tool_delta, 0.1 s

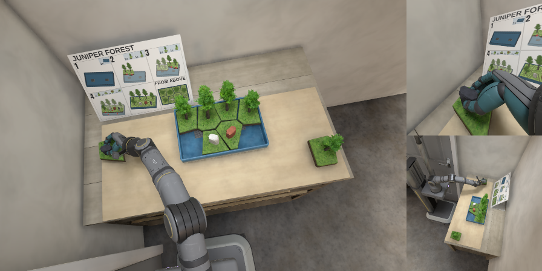R -430 869 298, -75 60 -28, -36 0 93, 21, tips 13 23 104, 18 55 106, 4 56 105. Base. Camera 961, -7 93 36, 100 7 0

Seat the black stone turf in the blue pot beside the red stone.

R507500494500500500485t503524491i499485495m499493497
